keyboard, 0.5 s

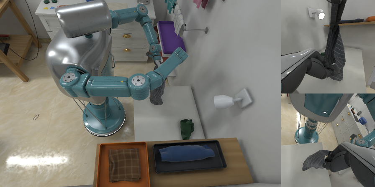R 207 744 558, 24 94 -25, -62 34 71, 0, tips 16 43 124, 19 52 126, 5 42 123. L 176 874 649, -33 77 -55, -79 10 61, 0, tips 14 -38 125, 22 -48 125, 4 -46 125. Base. Camera 1079, 7 86 51, 100 -8 0

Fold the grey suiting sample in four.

R> d8 f9 s1 i3 e17 j1 L> d10 r10 w18 i5 e3 l4
